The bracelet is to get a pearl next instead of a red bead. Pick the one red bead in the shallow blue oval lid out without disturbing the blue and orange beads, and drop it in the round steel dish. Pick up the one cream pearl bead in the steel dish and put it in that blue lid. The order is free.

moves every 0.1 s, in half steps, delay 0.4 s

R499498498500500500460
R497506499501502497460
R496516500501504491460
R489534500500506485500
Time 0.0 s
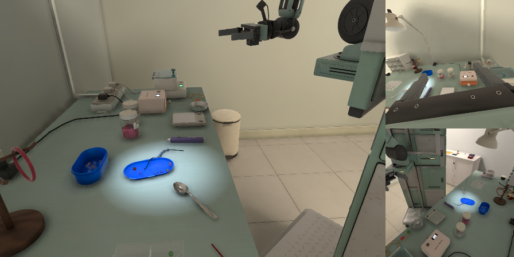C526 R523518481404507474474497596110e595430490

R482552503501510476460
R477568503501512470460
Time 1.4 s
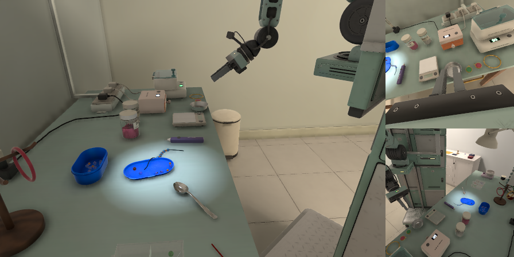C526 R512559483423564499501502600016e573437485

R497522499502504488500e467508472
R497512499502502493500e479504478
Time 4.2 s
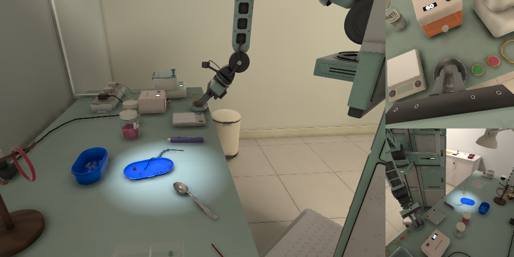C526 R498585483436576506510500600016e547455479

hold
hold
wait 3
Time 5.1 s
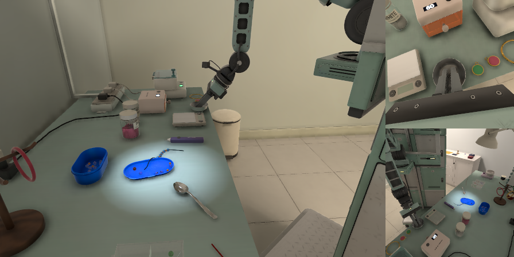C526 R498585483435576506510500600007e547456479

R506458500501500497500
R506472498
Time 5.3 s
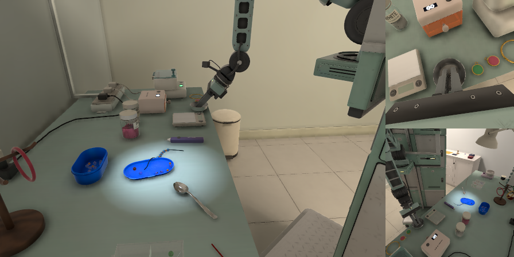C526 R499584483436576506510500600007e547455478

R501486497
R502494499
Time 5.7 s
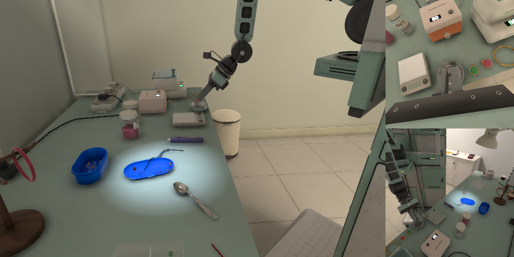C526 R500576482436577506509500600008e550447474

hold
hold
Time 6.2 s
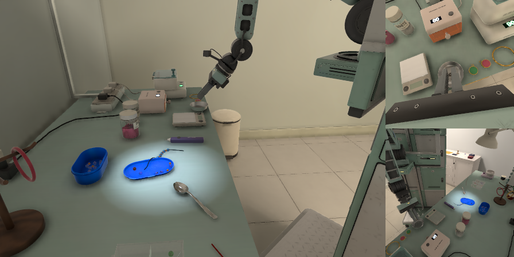C526 R500575483436577506509500600009e551446474

R473470416498476505500
R467470399498472507500
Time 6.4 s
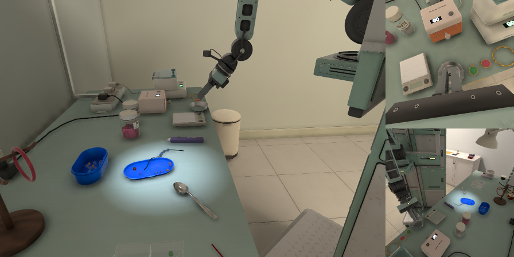C526 R500575483436577506509500600007e551446474

R465476395498472507500
R464482392498470507500
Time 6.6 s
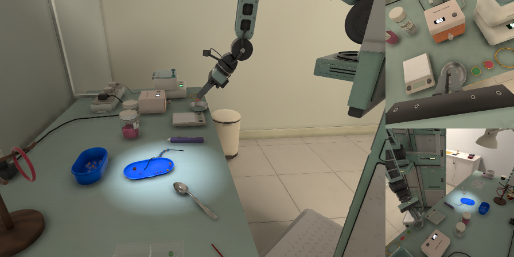C526 R499574480435576504506501600007e552445473

R464488392497470508500
R463494390497470508500
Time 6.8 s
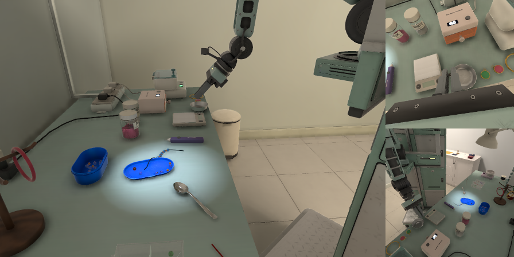C526 R496571472434575498498501600007e552443470

R463498390497470510500e473518476
R463502390499470509500e471522475
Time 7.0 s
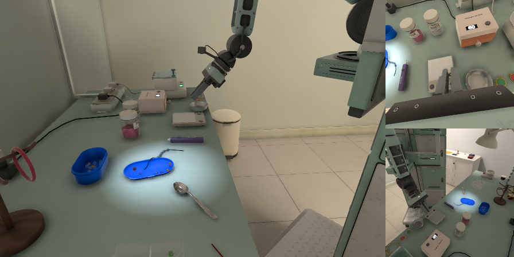C526 R493569461433574491488501599007e551442466

R466508391498470507500
R467510395498472507500
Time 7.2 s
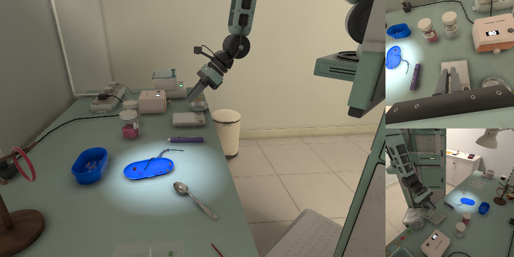C526 R489567450432572483478502597007e549442462

R469514405498474507500
R475514420498478505500
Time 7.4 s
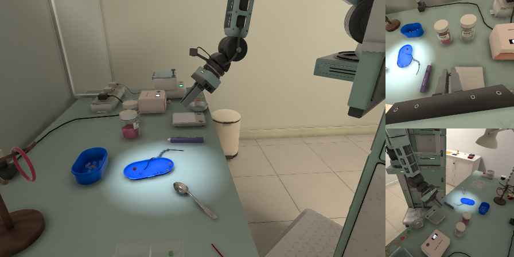C526 R485567439432569476468502595007e546444459

R479512437498482505500
R488508458499488503500
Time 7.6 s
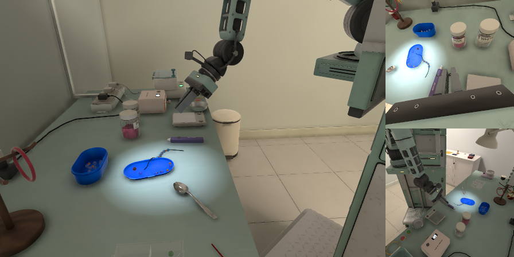C526 R481568428434568468458501591007e543446457

R492506473499492503500
R497502486
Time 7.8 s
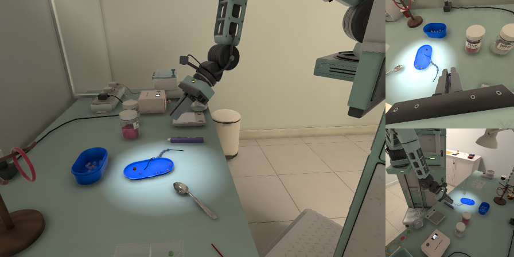C526 R478569418435566462449500586007e539450454

R500500494
hold
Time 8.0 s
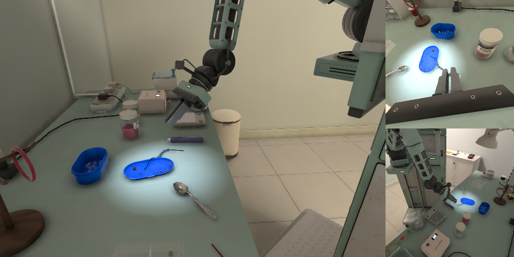C526 R476571411437565457444500583007e537452452

hold
hold
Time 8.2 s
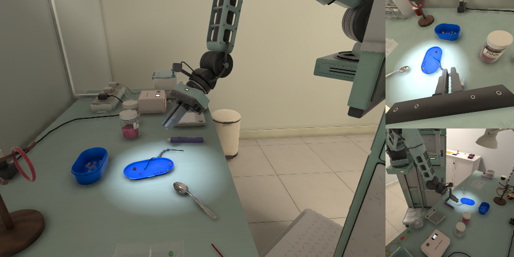C526 R475572408438564455441500581007e536454451

R500502485
R498506467
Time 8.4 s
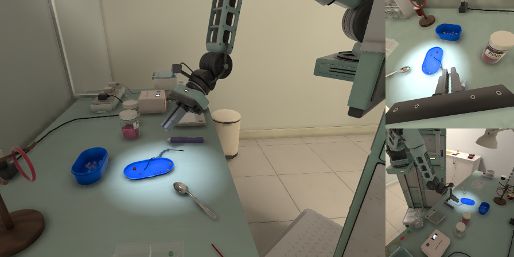C526 R475572408438564454441500581007e536454451

R495514438
R492522419502498499500
R490530416
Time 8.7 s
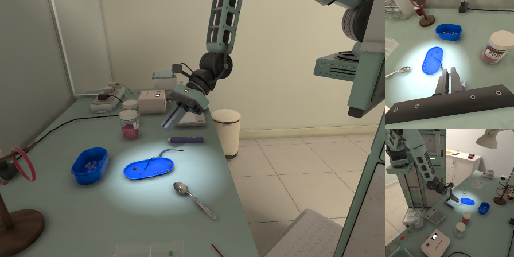C526 R475572407438564454441500581007e536454451

R488534427
R488538449
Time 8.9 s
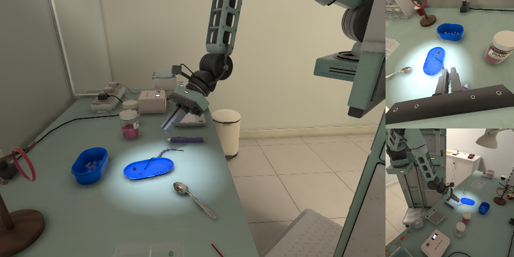C526 R475573404438564454441500581007e535455449

R488536470
R490528487
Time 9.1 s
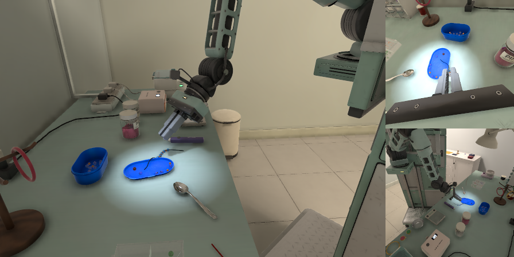C526 R474575397438564454440500580007e532457442

R495520493500500500510
R499510496500500500506
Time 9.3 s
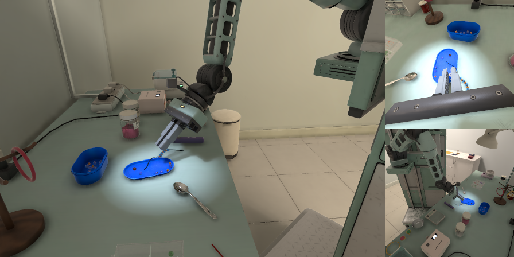C526 R473578389439564454440500580007e530460436

hold
hold
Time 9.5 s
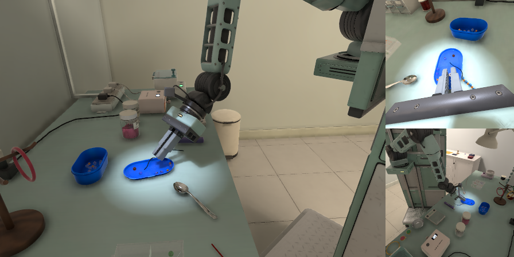C526 R471582386439564454440500580007e528464433

hold
hold
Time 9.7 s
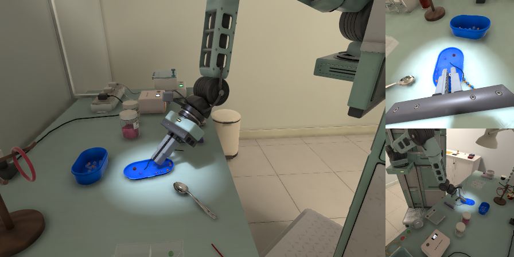C526 R471585385439564454440500580007e527466432

hold
hold
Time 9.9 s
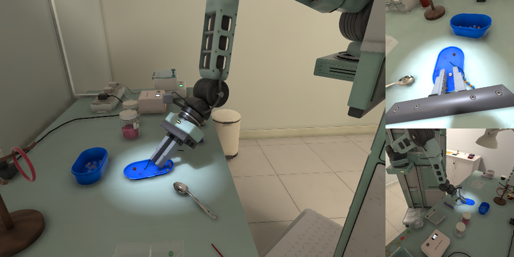C526 R471585385439564454440500580017e527467432

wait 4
R497488499
R490480497
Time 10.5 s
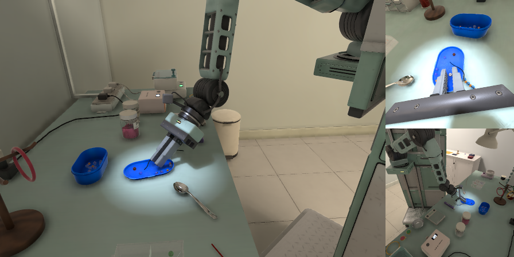C526 R471585385439564454440500580013e527467432

R478480494
R465486488
R457492485
R455498483499500503500
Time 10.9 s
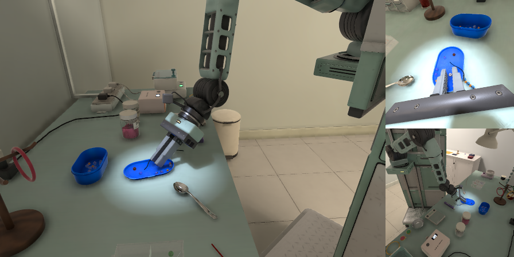C526 R470585385439564454440500580013e527467432

R460508486
R468514489500502500500
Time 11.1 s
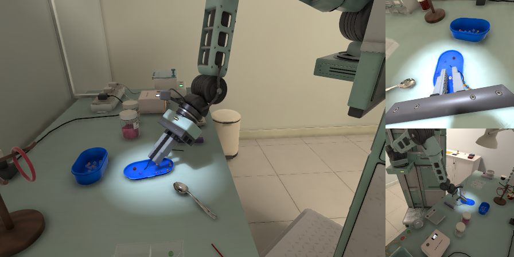C526 R468582384439564454440500580013e528465432

R480516493e492520486
R492514497e495514483
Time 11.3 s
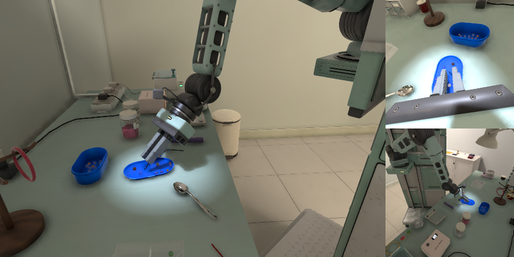C526 R464582383439564454440500580013e527466432

R497508499e497508488
hold
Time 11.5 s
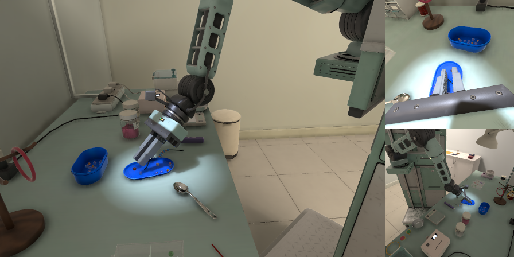C526 R459582381438564454440500580013e526469431

hold
R503500501500500500487
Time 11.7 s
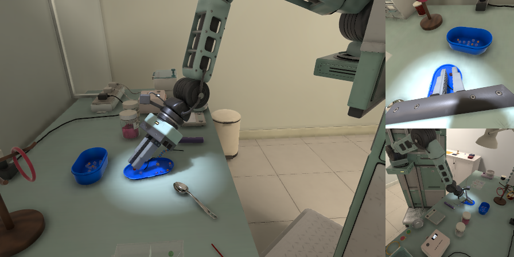C526 R457584380438564454441500581013e525471430

hold
R502498499
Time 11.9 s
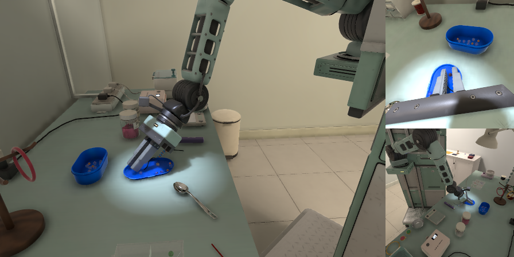C526 R457585380438564454441500581013e525472429

hold
hold
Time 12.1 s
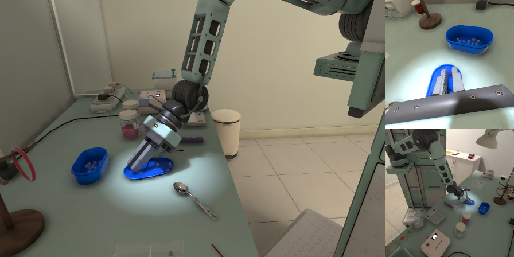C526 R457585380438564454441500581013e525472428

hold
hold
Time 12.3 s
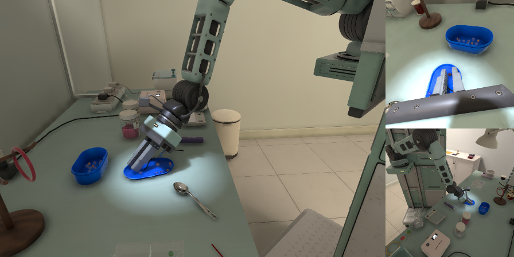C526 R457586380438564454441500581012e525472429

hold
hold
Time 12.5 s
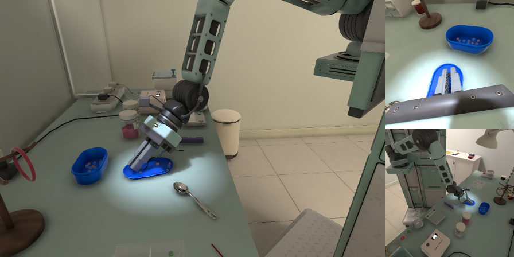C526 R457585380438564454441500581007e525472429

R503490501
R503480501
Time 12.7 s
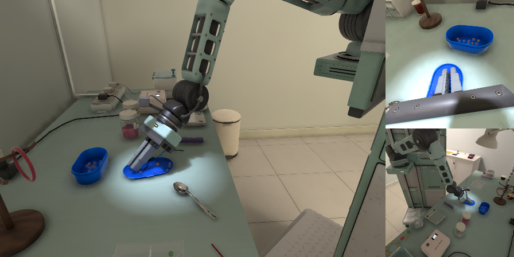C526 R457585380438564454441500581007e525472429

R501466504
R501458504
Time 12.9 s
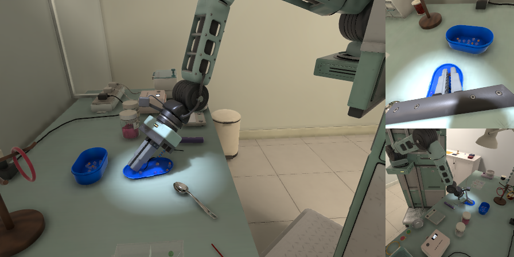C526 R457585380438564454441500581007e525472429

R501464504
R503476501
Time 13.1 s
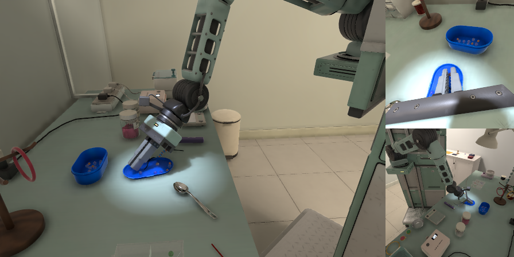C526 R457584380438564454441500581007e525471429

R502488499
hold
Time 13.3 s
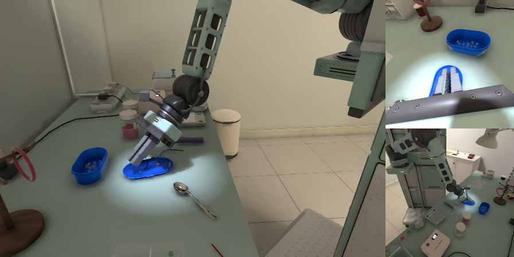C526 R457581381438564454441500581007e526469429

hold
hold
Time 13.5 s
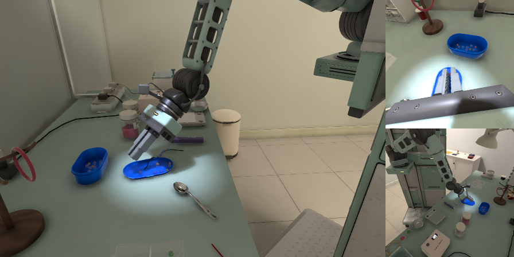C526 R457578381438564454441500581007e528466430

R508490514500502500500
R515480533500506500500
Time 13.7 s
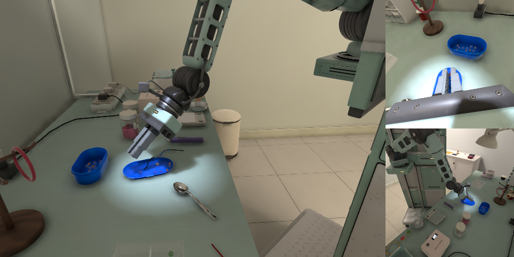C526 R457577381438564454441500581007e528464430

R529470562502512499500
R539464581502518499500e532444505
R545464598501522497500e535442508
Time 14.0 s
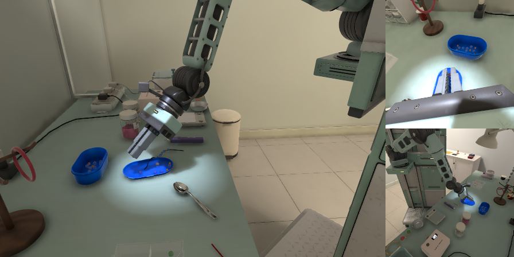C526 R457577381438564454441500581007e528464430

R547470604499524498500
R550480609501522497500
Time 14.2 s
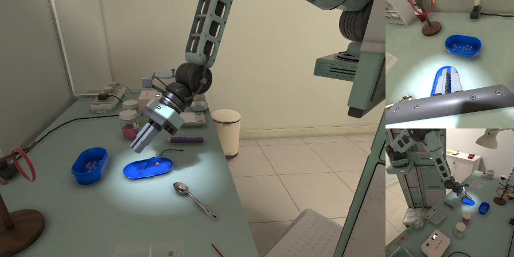C526 R459574386437564456443500582007e529462431

R550488611501522497500
R550492611501522497500
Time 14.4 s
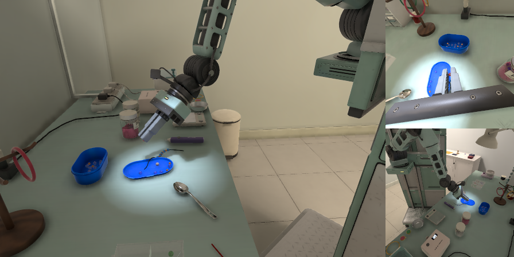C526 R463571395434564461449500586007e532456432

R550498609501522497500
R550498609501524497500
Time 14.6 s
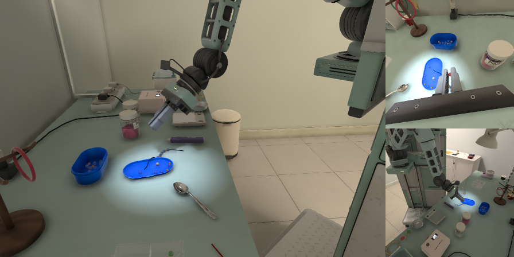C526 R468568406432565466456501590007e536451434

R550500609501524497500
R550500611502522499500
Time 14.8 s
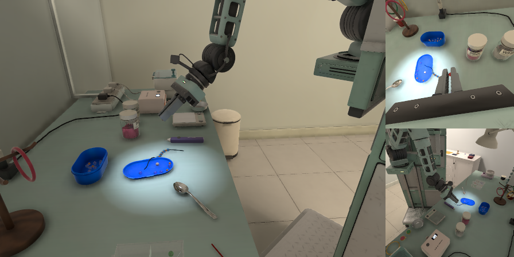C526 R473567417430566472463501593007e539447438

R552502611501522497500
R552504611501522497500
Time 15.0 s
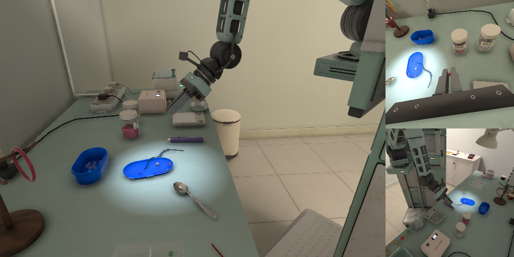C526 R478567429429566478471501596007e541445442

R550506609501522497500
R548510606501522497500
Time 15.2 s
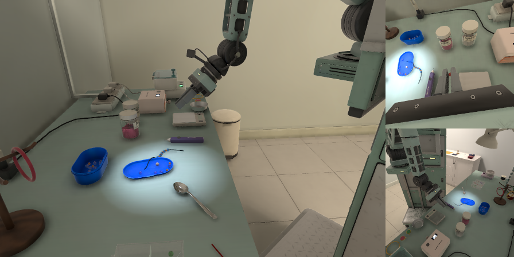C526 R483567440428567484479500598007e542444447

R547512602501522497500
R541514587500518500500
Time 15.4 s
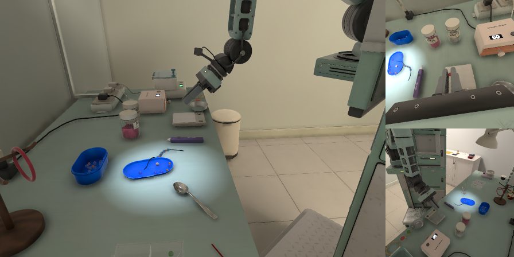C526 R488567452427568490486500599007e544443452

R534514568500514500500
R523510547502510499500
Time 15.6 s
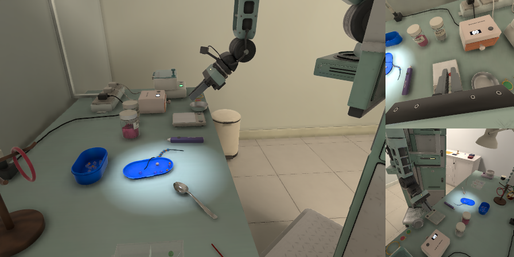C526 R493568463427568496494500600007e546443457

R516508530502508499500
R508504514
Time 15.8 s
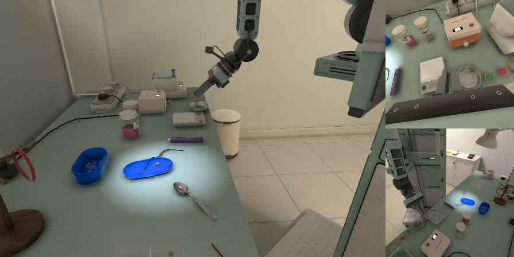C526 R498569473427569501502500600007e547444463

hold
hold
